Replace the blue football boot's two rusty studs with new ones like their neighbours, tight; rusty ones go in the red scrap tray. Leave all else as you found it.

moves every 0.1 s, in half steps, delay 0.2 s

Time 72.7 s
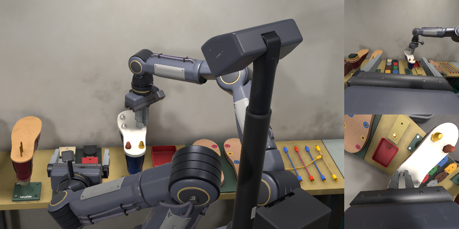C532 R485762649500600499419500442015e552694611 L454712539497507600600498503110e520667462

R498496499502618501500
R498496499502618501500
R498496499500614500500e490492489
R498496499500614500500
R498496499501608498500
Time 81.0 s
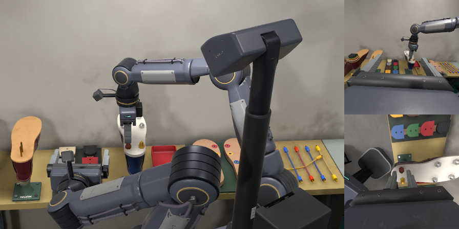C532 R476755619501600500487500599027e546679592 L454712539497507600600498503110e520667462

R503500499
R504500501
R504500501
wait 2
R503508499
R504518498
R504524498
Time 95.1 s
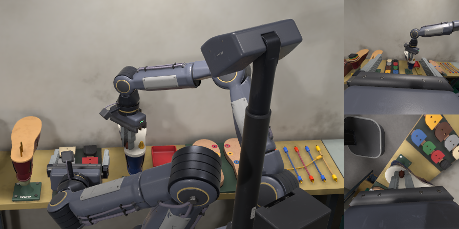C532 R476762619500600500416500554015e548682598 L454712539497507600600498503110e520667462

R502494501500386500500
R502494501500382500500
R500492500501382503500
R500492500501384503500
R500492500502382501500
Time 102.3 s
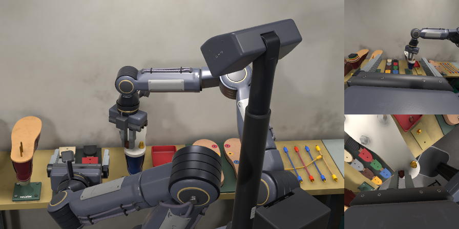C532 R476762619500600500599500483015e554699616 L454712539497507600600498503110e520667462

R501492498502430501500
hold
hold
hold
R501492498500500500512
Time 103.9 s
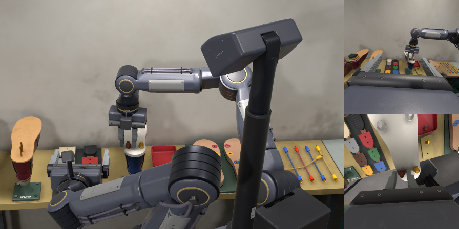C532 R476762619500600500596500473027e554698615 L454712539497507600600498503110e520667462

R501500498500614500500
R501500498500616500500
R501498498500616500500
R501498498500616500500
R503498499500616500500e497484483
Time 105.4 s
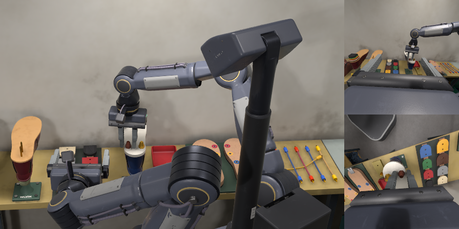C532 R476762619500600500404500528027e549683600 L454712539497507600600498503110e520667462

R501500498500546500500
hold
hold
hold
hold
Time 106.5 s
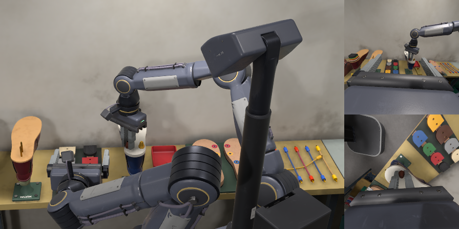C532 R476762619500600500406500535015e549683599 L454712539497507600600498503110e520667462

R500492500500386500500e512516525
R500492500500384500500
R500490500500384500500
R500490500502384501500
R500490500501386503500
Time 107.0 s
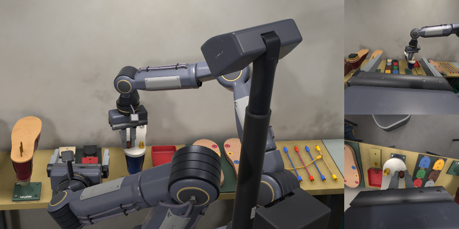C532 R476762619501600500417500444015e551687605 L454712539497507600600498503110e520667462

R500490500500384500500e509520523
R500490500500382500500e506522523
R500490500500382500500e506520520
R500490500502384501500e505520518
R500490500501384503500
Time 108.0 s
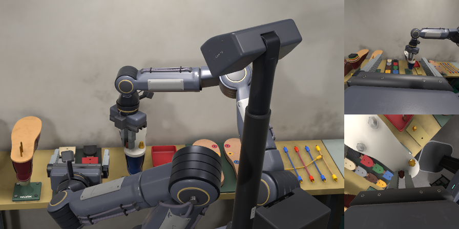C532 R476762619500600500591500457015e554697615 L454712539497507600600498503110e520667462

R501492498500380500500e501526517
R501492498499384502500
R501492498499384502500
R501492498500406500500
R501492498500454500500
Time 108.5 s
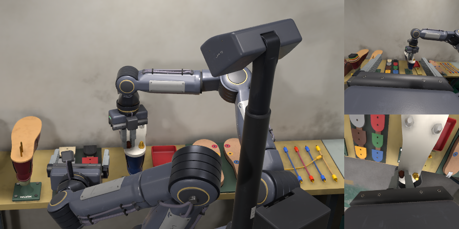C532 R476762619500600500575500566015e554703619 L454712539497507600600498503110e520667462

hold
hold
R503500499
R504490501
R505472503503502502500
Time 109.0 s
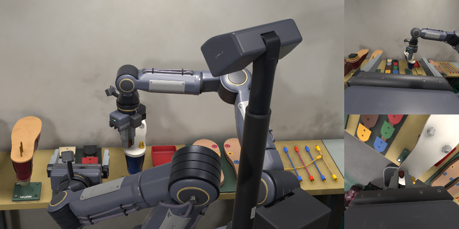C532 R476761619500600500567500574015e554704619 L454712539497507600600498503110e520667462

R516458523508506505500
R538458556516512508500e550476500
R557466588523516513500e574478503
R566480603526518515500
R570494608527518518500
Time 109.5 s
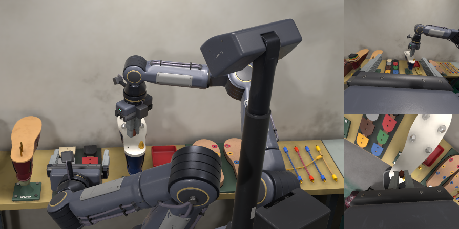C532 R483753630494599511572497569015e564699619 L454712539497507600600498503110e520667462

R570506608527518518500
R564528599527518520500e582498499
R556554589527518520500
R540582567523516520500
R524602540520514518500e526526515
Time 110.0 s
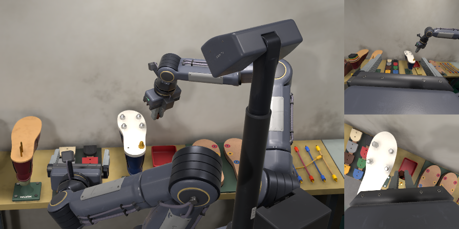C532 R500759657482592536584495555015e586696618 L454712539497507600600498503110e520667462

R511616519516512515500e509538523
R501616506515508514500e494544527
R498600499511506509500e488544526
R498574496507504507500e489538521
R499540497504502505500
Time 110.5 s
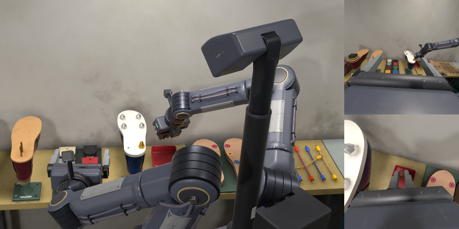C532 R502789663475582551589499546015e588706624 L454712539497507600600498503110e520667462

R501516498
hold
hold
hold
hold
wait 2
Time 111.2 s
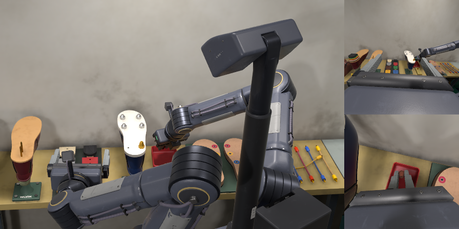C532 R502793663473581552589500545015e587709625 L454712539497507600600498503110e520667462

hold
R499496497
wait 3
R501510498
R502522497502502501500
R502532497
R501534498
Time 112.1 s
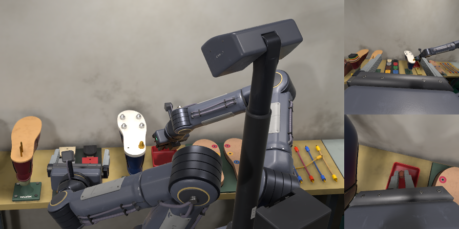C532 R502795663474581552589500545015e586710626 L454712539497507600600498503110e520667462

R501528498
R501518498500500500510
R501508498500500500507
hold
hold
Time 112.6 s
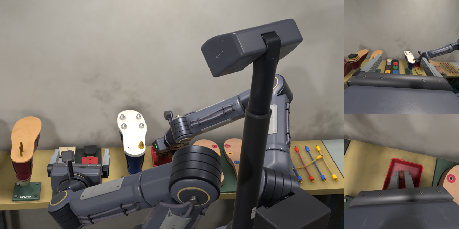C532 R502801663474581553590500544025e585714628 L454712539497507600600498503110e520667462

hold
hold
hold
hold
R502478497495510504500e507494497
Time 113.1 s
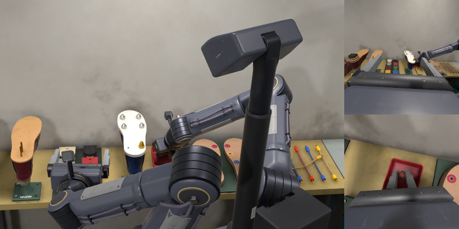C532 R502801663474581552590500544022e585714628 L454712539497507600600498503110e520667462

R502458494488524511500e512484493
R504450483475546520500e511480490
R507454471462564525505
R507470459456576526500
R510482452455584525500e497494498
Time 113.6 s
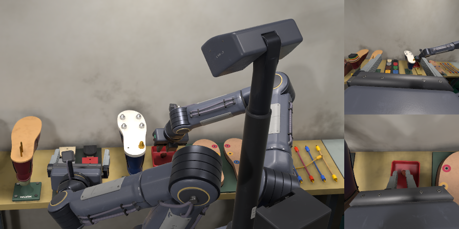C532 R503793660478586545597517514022e587711626 L454712539497507600600498503110e520667462

R510496444456586519500e493502503
R511500443457588515500e489502502
R510504442460590510500e484502502
R511504443463590505500e484502502
R511504443465588499500
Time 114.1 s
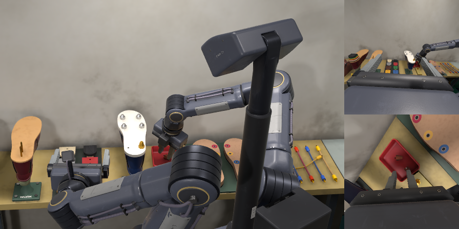C532 R505791646489597522571523433027e586710626 L454712539497507600600498503110e520667462

R511504447469582496500
R507502459477564495500
R506500473486544496500
R503498485492522497500
hold
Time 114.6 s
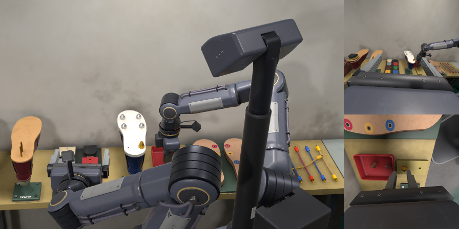C532 R507792635499600501516502401027e582709626 L454712539497507600600498503110e520667462

R501500498500500500500
hold
hold
hold
R503508499
R506518499e503514507
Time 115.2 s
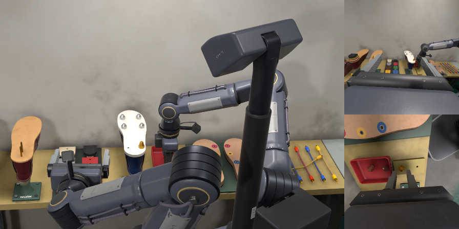C532 R508792634500600500513500401027e581709626 L454712539497507600600498503110e520667462

R506528499e502520508
R503528499
R501524498
R501516498
hold
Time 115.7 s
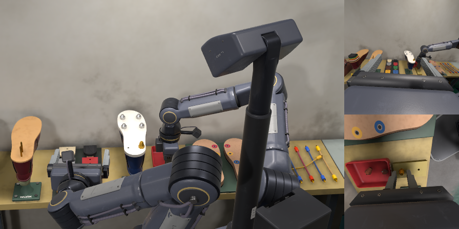C532 R508798634500600500513500401027e581712627 L454712539497507600600498503110e520667462

hold
hold
R501498498500500500473
hold
hold
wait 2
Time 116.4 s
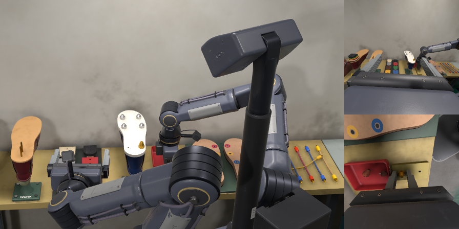C532 R508800634500600500513500401027e581713627 L454712539497507600600498503110e520667462

hold
hold
hold
R499480497500490500500
R501458498500476500500
R501432498500458500500
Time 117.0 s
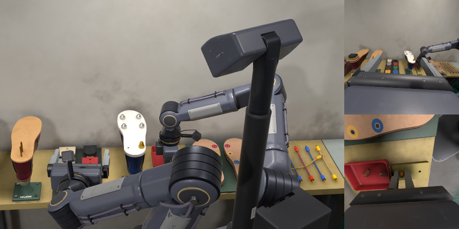C532 R508798634500600500515500401015e581712627 L454712539497507600600498503110e520667462

R501412498500444500500e515474488
R501396498500436500500e514472485
R501392498500432500500e510472485
R497394498501428498500e504474486
R492398495501424498500e495478489
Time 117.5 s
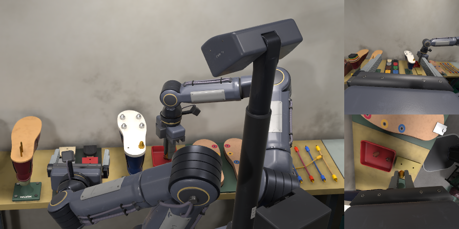C532 R508775634500600500561500421015e585705623 L454712539497507600600498503110e520667462

R480408487500416500500e482488495
R467422481500408500500e467498500
R453444476500402500500e452508504
R444462473500402500500e441514507
R435478467500400500500e432520508
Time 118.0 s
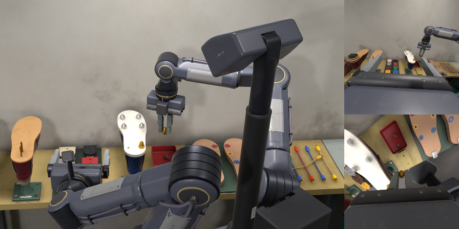C532 R501753631500600500599500487015e579702622 L454712539497507600600498503110e520667462

R432492465500402500500e429522506
R432502465502402501500e432508494
R432508465502402501500e433508489
R437518468502408501500
R448528473500416500500
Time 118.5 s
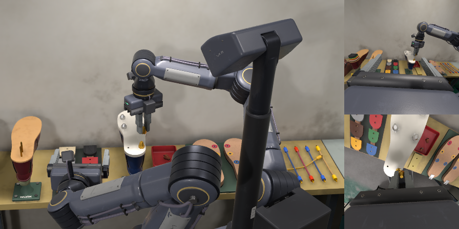C532 R484752623500600500572500569015e561706622 L454712539497507600600498503110e520667462

R468534484500438500500
R487534491499462502500
R498522496499484502500
R503506499
hold
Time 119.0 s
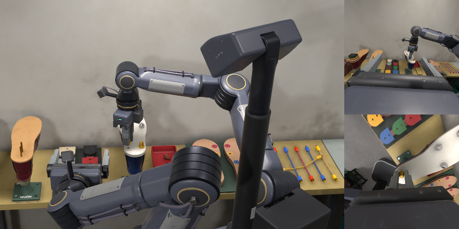C532 R476759619500600500532500595015e553712623 L454712539497507600600498503110e520667462

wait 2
R501504498
R501508498
R503510499
R503510499
R501508498
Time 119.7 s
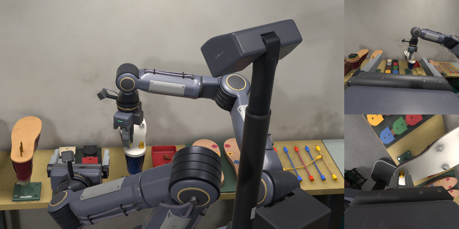C532 R476761619500600500532500595015e553712623 L454712539497507600600498503110e520667462

R501506498
R501508498
hold
hold
R501508498500546500500e502502501
R501508498500592500500e503494499
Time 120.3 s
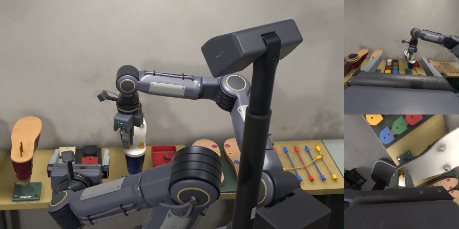C532 R476762619500600500532500595015e553712623 L454712539497507600600498503110e520667462

R501508498500612500500e502488497
R501508498500616500500e502484494
R501506498500616500500e503484492
R501506498500618500500
R501506498500618500500
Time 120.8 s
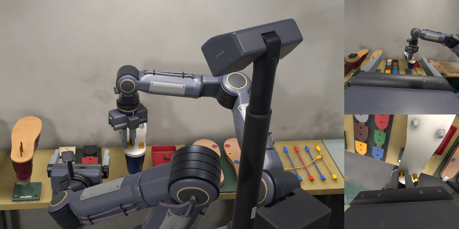C532 R476762619500600500595500530015e554709622 L454712539497507600600498503110e520667462

R501506498500616500500e498484492
R501506498500616500500
R501506498500616500500
R499506497500618500500e498482489
R499506497500618500500
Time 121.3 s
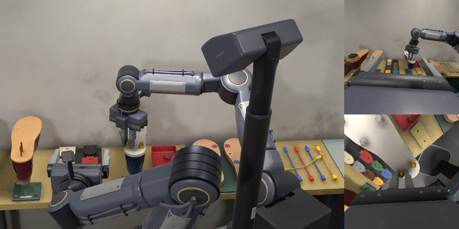C532 R476762619500600500574500433015e554703619 L454712539497507600600498503110e520667462

R499506497500618500500
R498506499500618500500e497482486
R498506499500618500500
R500506500500616500500
R500506500500618500500e497482486
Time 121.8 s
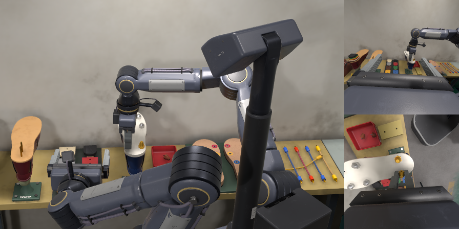C532 R476762619500600500469500405015e554697615 L454712539497507600600498503110e520667462

R500506500500616500500
R500506500499614502500
R500506500500616500500e497484483
R500506500500618500500
R500506500502616501500
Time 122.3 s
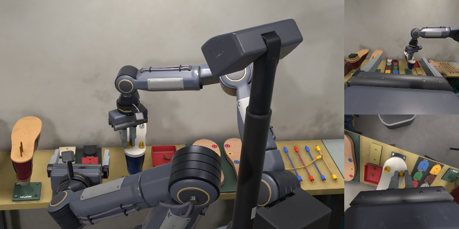C532 R476762619500600500405500469015e553692610 L454712539497507600600498503110e520667462

R500500500502616501500e495482482
R500496500500610500500
R500494500500572500500
hold
hold
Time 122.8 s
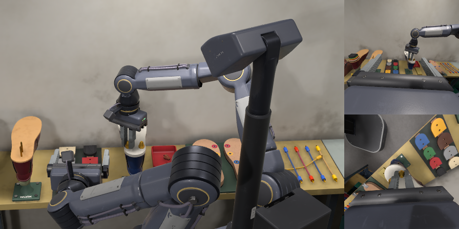C532 R476762619500600500418500557015e551688606 L454712539497507600600498503110e520667462

hold
R500494500502500501512
hold
hold
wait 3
R503500499500474500500
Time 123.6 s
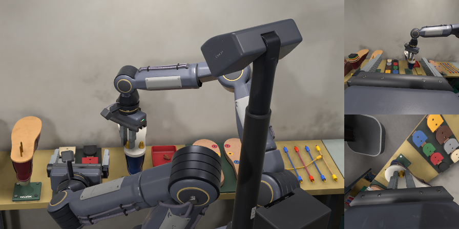C532 R476761619500600500419500559027e552688606 L454712539497507600600498503110e520667462

R503502499500430500500
R503502499500398500500e506520520
R501502498500386500500
R501502498500384500500
R503502499500384500500e505522522
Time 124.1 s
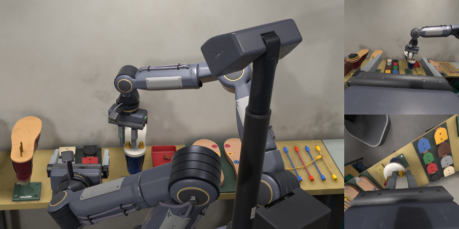C532 R476762619500600500400500510027e553691609 L454712539497507600600498503110e520667462

R503500499500386500500
R501500498500386500500
R501498498500386500500e502522518
R501500498500386500500
R503500499501384498500
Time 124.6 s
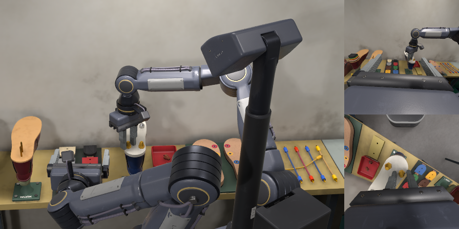C532 R476762619500600500450500413027e554696614 L454712539497507600600498503110e520667462

R501498498500384500500e502524516
R501498498500384500500
R503500499500384500500
R501500498502384501500e500522514
R501498498500384500500
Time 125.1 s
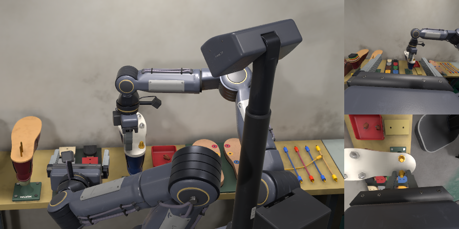C532 R476762619500600500551500414027e554701618 L454712539497507600600498503110e520667462

R501498498500384500500e498524513
R501498498500384500500
R503500499500386500500e500522512
R501500498500386500500
R501500498502412501473
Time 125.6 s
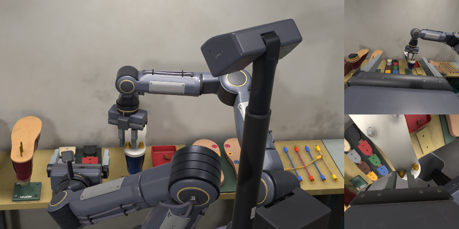C532 R476762619500600500600500491027e554707621 L454712539497507600600498503110e520667462

R501498498502454501500
R503498499500488500500
hold
hold
hold
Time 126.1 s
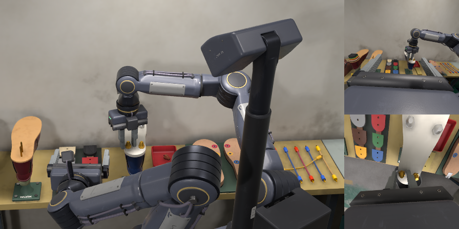C532 R476762619500600500591500541024e554709622 L454712539497507600600498503110e520667462

hold
hold
R501498498500526500500e499504502
R501498498500570500500
R501498498500602500500
R501498498500612500500e500480488
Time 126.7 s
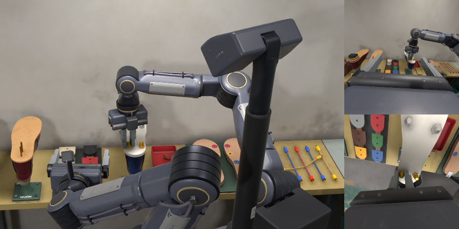C532 R476762619500600500596500529015e554708622 L454712539497507600600498503110e520667462

R501498498500614500500
R501498498500616500500e499482490
R499498497500614500500
R499498497502614501500
R499498497502614501500e499480487
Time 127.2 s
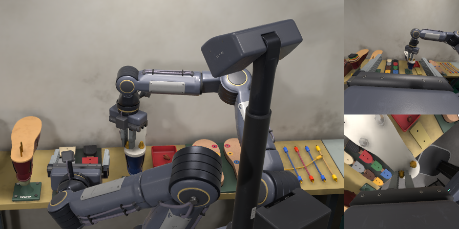C532 R476762619500600500574500433015e554703619 L454712539497507600600498503110e520667462

R499498497500614500500
R498498499500612500500
R498498499502616501500e498480484
R500498500502616501500
R500498500502614501500
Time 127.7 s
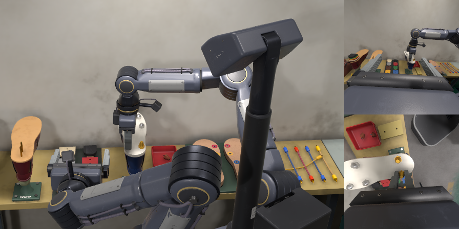C532 R476762619500600500479500402015e554697615 L454712539497507600600498503110e520667462

R500498500502614501500
R500498500502614501500e495482485
R500498500502616501500
R500498500502614501500
R500498500502616501500
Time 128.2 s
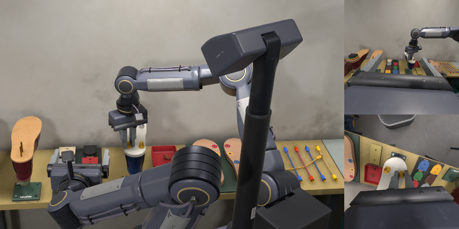C532 R476762619500600500405500468015e553692610 L454712539497507600600498503110e520667462

R500498500502616501500e495484482
R500498500502590501500
R500498500500548500500
hold
hold
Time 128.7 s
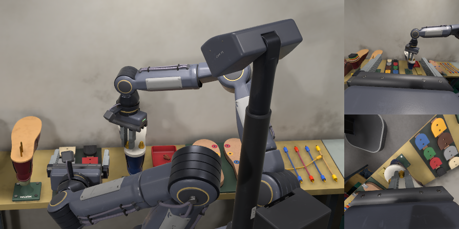C532 R476762619500600500417500556015e551688606 L454712539497507600600498503110e520667462

R502498501502500501512
hold
hold
R502498501500498500500
R501498498500490500500
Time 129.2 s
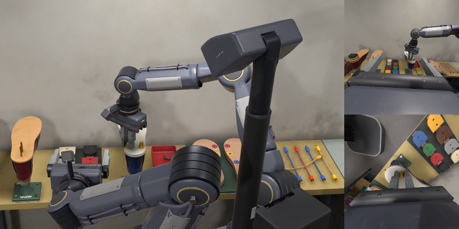C532 R476762619500600500419500558024e552688606 L454712539497507600600498503110e520667462

R502498497500452500500
R504500498500412500500
R503500499500392500500e507520522
R501500498500386500500
R501500498500386500500
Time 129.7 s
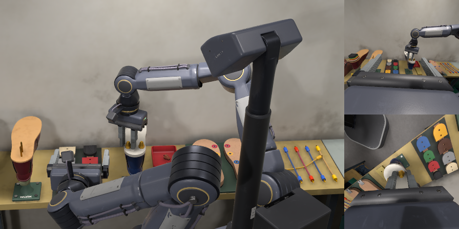C532 R476762619500600500400500508027e553690609 L454712539497507600600498503110e520667462

R501498498500386500500e504522519
R501498498500384500500
R503500499500386500500
R501500498500386500500e502524518
R503500499500384500500
